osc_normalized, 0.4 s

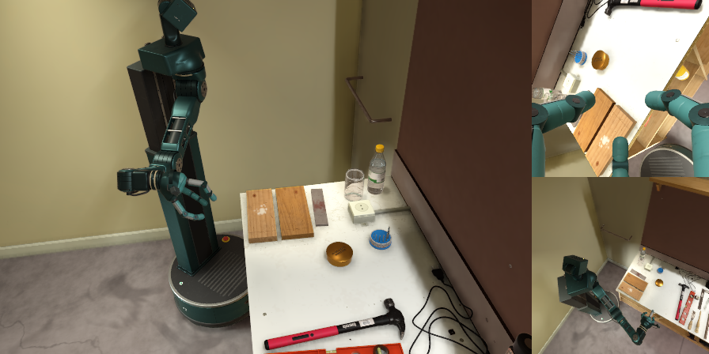R 474 -394 1227, 64 37 -67, -54 -41 -74, 60, tips 0 -38 153, 33 19 153, -33 19 153. Camera 1252 -1067 2096, -49 62 -61, 82 57 -7

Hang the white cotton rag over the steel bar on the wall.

[-0.001, -0.003, -0.259, 0.000, 0.000, 0.000, 0.19, 0.000, 0.000, 0.000, 0.000, 0.000, 0.000, 0.000, 0.000, 0.000]
